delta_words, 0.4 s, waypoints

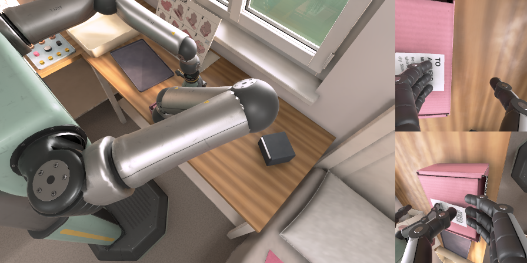R -54 787 478, 14 89 43, -67 41 -62, 14, tips 0 -17 145, 23 15 146, 0 15 147, -23 15 146. L 10 814 633, 10 99 9, 71 -13 69, 101, tips 0 59 145, 23 -56 147, 0 -59 147, -23 -58 147. Base. Camera 1696, 3 87 49, 100 -3 0

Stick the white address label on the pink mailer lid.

R right 33 down 5 away 1 tipaway 2 ccw 5 tipleft 13t500500500i500500500m500500500r500500500 L right 1 down 3 tipright 1 close 1i500500501m500501500r500500500 B500500500
